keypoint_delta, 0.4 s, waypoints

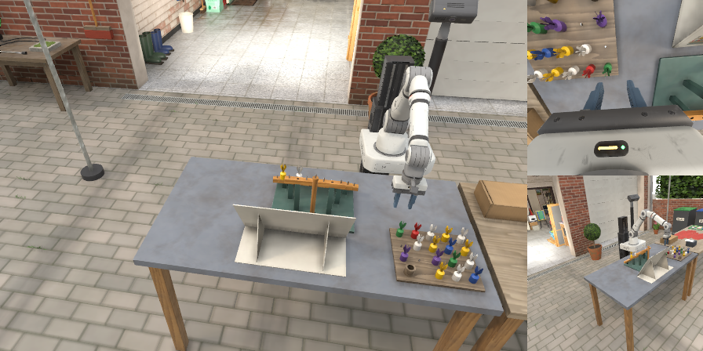R 515 943 1005, 0 100 1, -99 0 16, 42. Base. Camera 1126, -1 62 78, 100 1 0

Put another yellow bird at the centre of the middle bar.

R620545428501501499501501499 B500500500
